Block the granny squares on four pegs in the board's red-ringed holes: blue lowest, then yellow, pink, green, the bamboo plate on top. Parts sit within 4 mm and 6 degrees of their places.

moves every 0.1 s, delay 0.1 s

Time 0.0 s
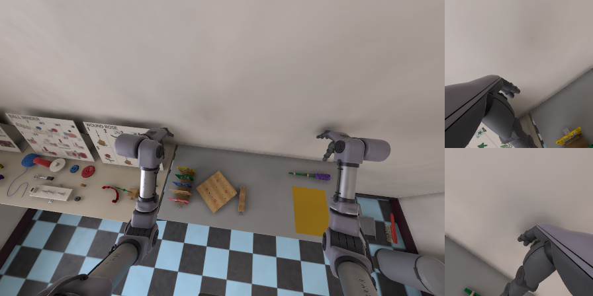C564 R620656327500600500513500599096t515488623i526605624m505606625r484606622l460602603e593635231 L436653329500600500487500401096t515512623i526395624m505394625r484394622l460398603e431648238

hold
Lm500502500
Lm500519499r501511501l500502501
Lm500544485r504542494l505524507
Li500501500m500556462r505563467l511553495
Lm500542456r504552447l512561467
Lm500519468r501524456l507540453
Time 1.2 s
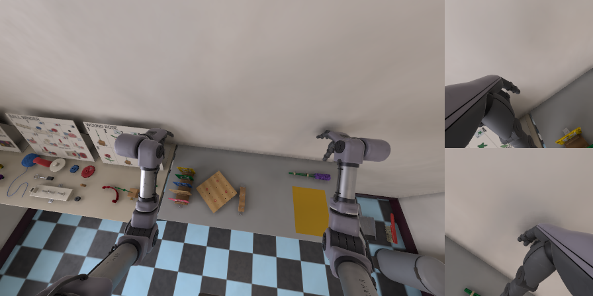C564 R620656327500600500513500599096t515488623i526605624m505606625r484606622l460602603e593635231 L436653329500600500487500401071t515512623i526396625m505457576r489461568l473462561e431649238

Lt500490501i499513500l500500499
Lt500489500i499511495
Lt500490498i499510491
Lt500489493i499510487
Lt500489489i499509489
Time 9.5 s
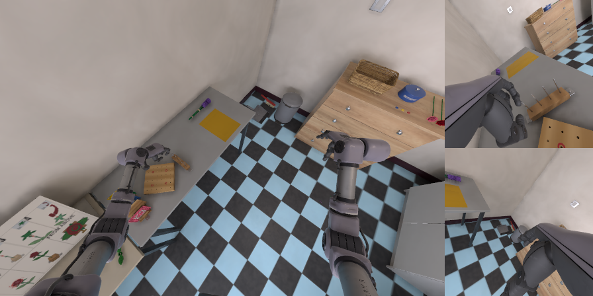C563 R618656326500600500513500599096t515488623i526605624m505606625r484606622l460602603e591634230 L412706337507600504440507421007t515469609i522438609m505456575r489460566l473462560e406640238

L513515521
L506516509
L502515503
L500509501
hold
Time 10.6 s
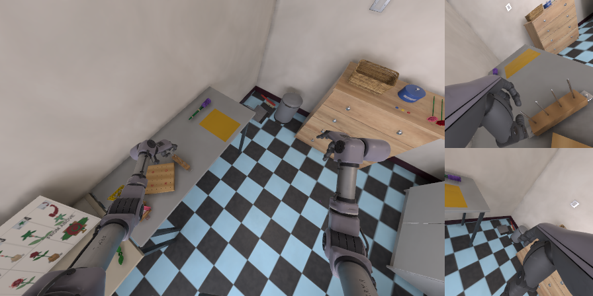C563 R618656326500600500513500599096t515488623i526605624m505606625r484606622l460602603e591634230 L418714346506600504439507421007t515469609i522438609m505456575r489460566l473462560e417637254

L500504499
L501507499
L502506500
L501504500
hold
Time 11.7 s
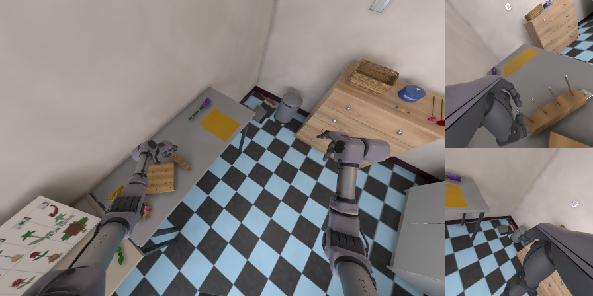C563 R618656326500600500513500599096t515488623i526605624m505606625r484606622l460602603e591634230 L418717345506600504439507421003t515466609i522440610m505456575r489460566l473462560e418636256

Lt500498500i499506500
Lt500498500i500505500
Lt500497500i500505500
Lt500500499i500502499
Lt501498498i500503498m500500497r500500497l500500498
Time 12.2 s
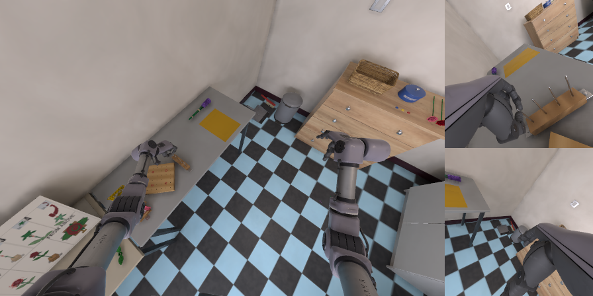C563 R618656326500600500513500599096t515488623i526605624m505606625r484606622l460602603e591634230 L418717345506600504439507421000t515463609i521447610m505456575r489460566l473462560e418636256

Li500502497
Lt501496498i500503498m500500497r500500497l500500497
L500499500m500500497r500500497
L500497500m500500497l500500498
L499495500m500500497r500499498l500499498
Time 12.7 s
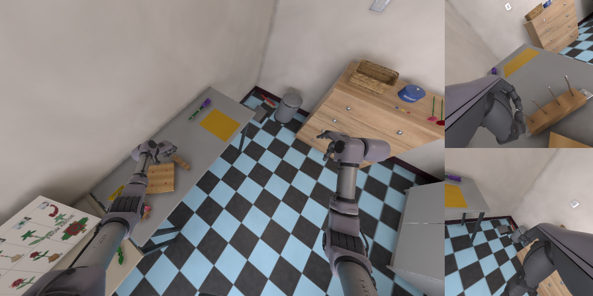C563 R618656326500600500513500599096t515488623i526605624m505606625r484606622l460602603e591634230 L418717345506600504439507421000t515462608i521448609m505456571r489460563l473462557e418636255

L499494500
L500493500
L500494500
L500496500
hold
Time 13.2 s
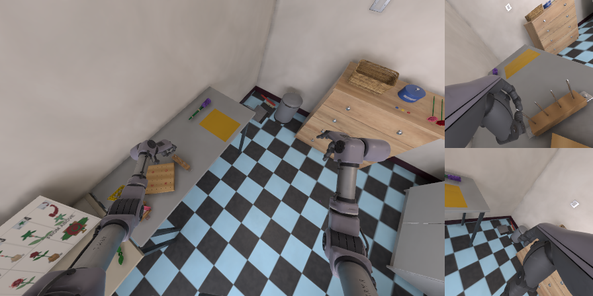C563 R618656326500600500513500599096t515488623i526605624m505606625r484606622l460602603e591634230 L418714345506600504439507421000t515462608i521448609m505456568r489459561l473462555e417637253

hold
hold
L500491500
L500480500
L497471498
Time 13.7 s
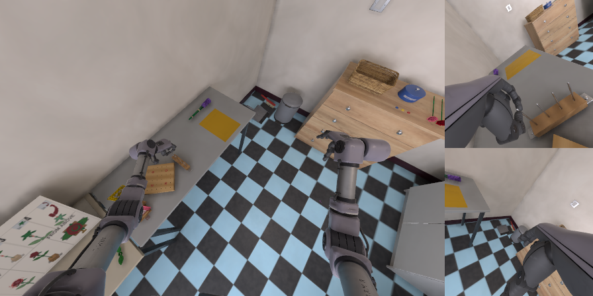C563 R618656326500600500513500599096t515488623i526605624m505606625r484606622l460602603e591634230 L418710345506600504439507421000t515462608i521448609m505456568r488459561l473462555e416638252

L494468494
L482474483
L471485473
L464493467500499500500
L463496466
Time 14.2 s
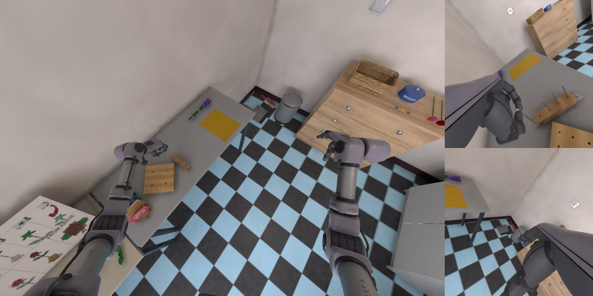C563 R618656326500600500513500599096t515488623i526605624m505606625r484606622l460602603e591634230 L409698337505600504439507421000t515462608i521448609m505456568r489459561l473462555e405639240

L462497466
L463498468
L469501473
L476505478
L486511487
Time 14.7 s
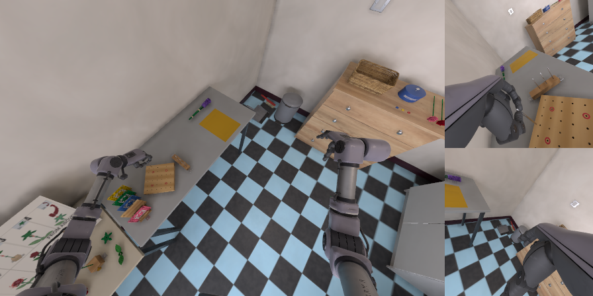C563 R618656326500600500513500599096t515488623i526605624m505606625r484606622l460602603e591634230 L391697321505600505440507420000t515462608i521448609m505456568r488459561l473462555e385631224

L495514495
L500510500
hold
L500501500
hold
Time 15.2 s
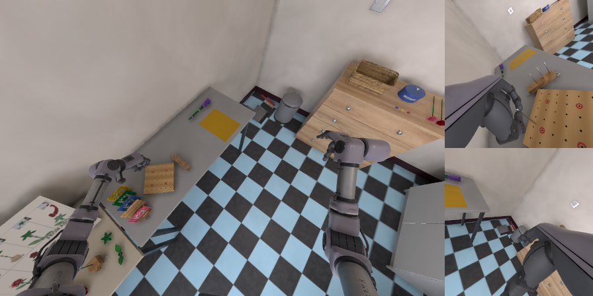C563 R618656326500600500513500599096t515488623i526605624m505606625r484606622l460602603e591634230 L388702318505600505440507420000t515462608i521448609m505456568r488459561l473462555e384631223

hold
hold
L498507500500500499500
L496514500500500498500
L497516501500500498500
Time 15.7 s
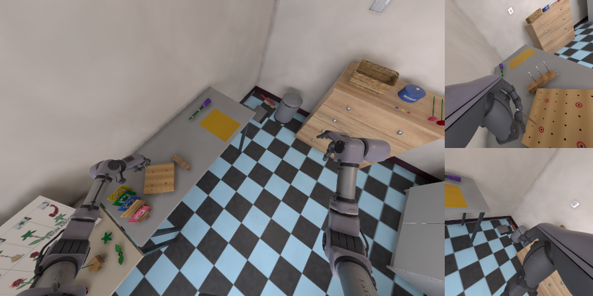C563 R618656326500600500513500599096t515488623i526605624m505606625r484606622l460602603e591634230 L388704318507600504440507420000t515462608i521448609m505456568r488459561l473462555e384631223

L498514501
L499512500500501499500
L500510500
L499506500
hold
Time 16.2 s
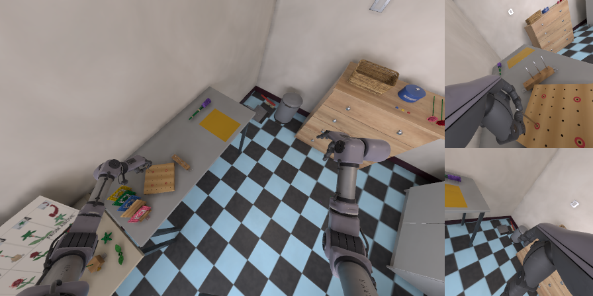C563 R618656326500600500513500599096t515488623i526605624m505606625r484606622l460602603e591634230 L387711319509600504439509421000t515462608i521448609m505456568r489459561l473462555e388633228

hold
L500500500
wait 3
L499501500
L499502500
L499503500
L500503501
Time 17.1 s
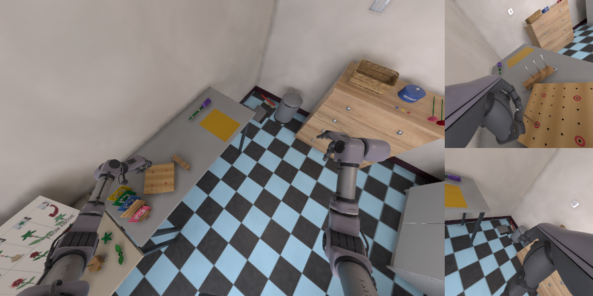C563 R618656326500600500513500599096t515488623i526605624m505606625r484606622l460602603e591634230 L387711318509600504439509421000t515462608i521448609m505456568r488459561l473462555e388633228

L500503500
L500503500
hold
hold
L500500500
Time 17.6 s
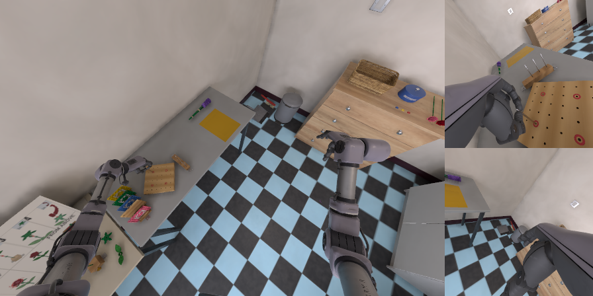C563 R618656326500600500513500599096t515488623i526605624m505606625r484606622l460602603e591634230 L387713319509600504439509421000t515462608i521448609m505456568r489459561l473462555e389634229

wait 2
L500504500
L500507500
L501509500
L500508500
L500506500
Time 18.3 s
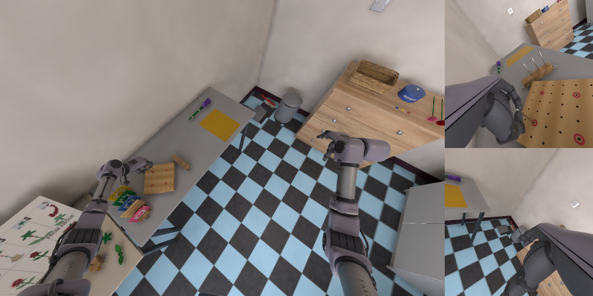C563 R618656326500600500513500599096t515488623i526605624m505606625r484606622l460602603e591634230 L387715319509600505439509421000t515462608i521448609m505456568r488459561l473462555e390634231

L500503501t501498500m500500499r500500499l500500499
L500502500t500499500i500501500
Lt500501500i500499500m500500501r500500501l500500501
Lm500500501r500500501l500500501
Lt500501499i500499499
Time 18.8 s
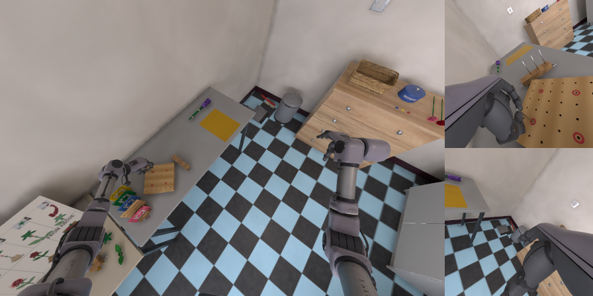C563 R618656326500600500513500599096t515488623i526605624m505606625r484606622l460602603e591634230 L387717319509600504439509421000t515463608i521448610m505456567r488459560l473462554e391634232

Lt500501500i500499500
Lt500503500i500497500
Lt500507500i501492500m500500502r500500501l500500501
Lt501505500m500500504r500501503l500501502
Lt500503500m500500504r500501504l500501503
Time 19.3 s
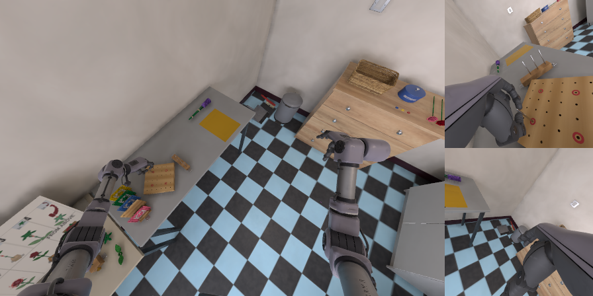C563 R618656326500600500513500599096t515488623i526605624m505606625r484606622l460602603e591634230 L387717319509600504439509421001t515466608i522444609m505456569r489459561l473462556e391634232

Lm500500503
Lt500499500m500500502r500500502l500500502
L500498500
L500489501m500500501
L502481502
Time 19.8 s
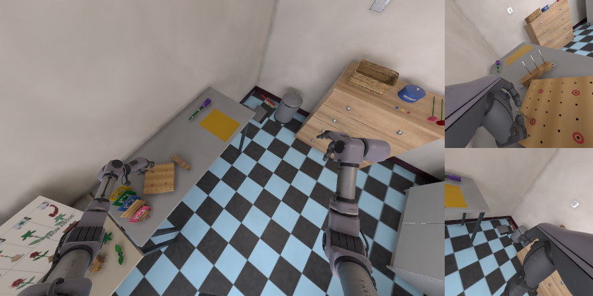C563 R618656326500600500513500599096t515488623i526605624m505606625r484606622l460602603e591634230 L387717319509600504439509421006t515469608i522439609m505457573r489460565l473462559e391634232

L512480507
L525486513500499501500
L537493520
L543498524
L546499526500500501500
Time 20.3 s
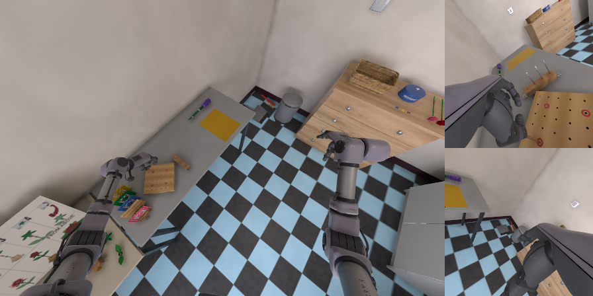C563 R618656326500600500513500599096t515488623i526605624m505606625r484606622l460602603e591634230 L396709324508600504440508420006t515468608i522439609m505457574r489460566l473462559e394637230

L546500526
L545500525500500501500
L542501524500500501500
L531504518
L521509512
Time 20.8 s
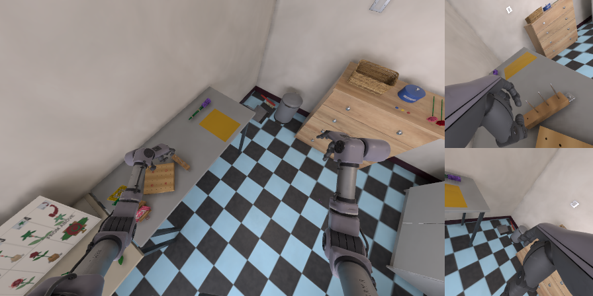C563 R618656326500600500513500599096t515488623i526605624m505606625r484606622l460602603e591634230 L417709336507600504440507420006t515468608i522439609m505457574r489460566l473462559e413642240

L509512505500500501500
L503513501
L500509500
hold
hold
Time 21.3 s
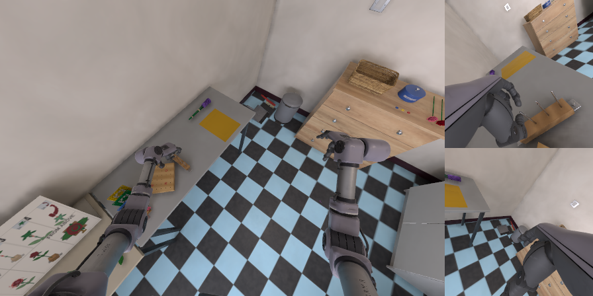C563 R618656326500600500513500599096t515488623i526605624m505606625r484606622l460602603e591634230 L425714340505600504440507420006t515468608i522439609m505457574r489460566l473462559e419642245

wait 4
L501503499
L501505498
L501506499
L500505500
hold
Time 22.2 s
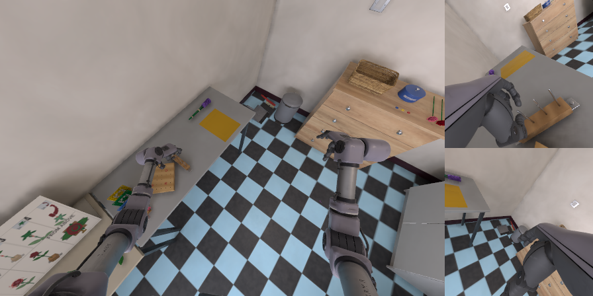C563 R618656326500600500513500599096t515488623i526605624m505606625r484606622l460602603e591634230 L425716340505600504440507420006t515468608i522439609m505457574r489460566l473462559e420642245

hold
Lt500499500i500501500
Lt500496500i500505500
hold
Lt500496500i500505500
Lt500497500i500505500
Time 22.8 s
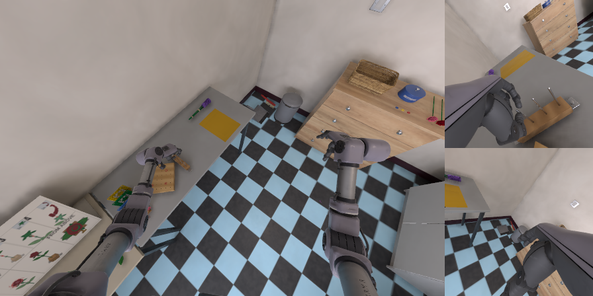C563 R618656326500600500513500599096t515488623i526605624m505606625r484606622l460602603e591634230 L425717340505600504440507420000t516465608i522443609m505457574r489460566l473462559e420642246

Li500505500
Lt500497500i500505500
Lt500496500
Lt500499499i500501499
Lt501499499i500502498m500500497r500500497l500500498
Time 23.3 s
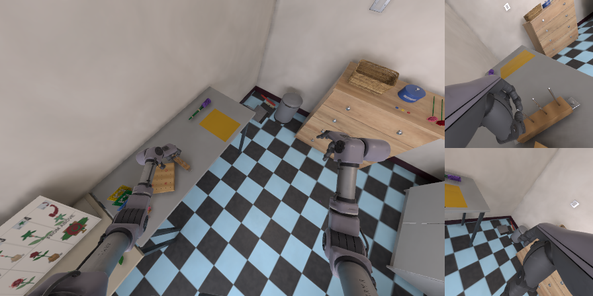C563 R618656326500600500513500599096t515488623i526605624m505606625r484606622l460602603e591634230 L425717340505600504440507420000t515462609i521448610m505457574r489460566l473462559e420642246

Lt501497498i500504497
Li500504498m500500497r500500497l500500497
L500499500m500500497r500500497
L500496500i500503499m500500497l500500498
L500494500m500500497r500499498l500499498
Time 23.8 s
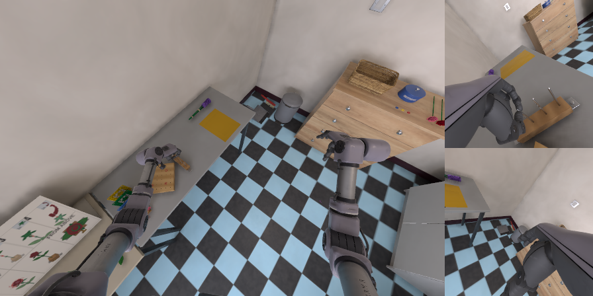C563 R618656326500600500513500599096t515488623i526605624m505606625r484606622l460602603e591634230 L425716340505600504440507420000t515462608i521449609m505456570r489460561l473462556e420642246

L500492500
L500493500
L500495500
hold
hold
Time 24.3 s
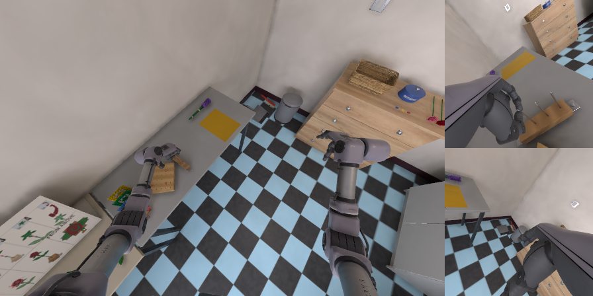C563 R618656326500600500513500599096t515488623i526605624m505606625r484606622l460602603e591634230 L425713340505600504440507420000t515462608i521449610m505456567r488459560l473461554e419643244

hold
L499491500
L498482500
L497473499
L495470495
L488474486
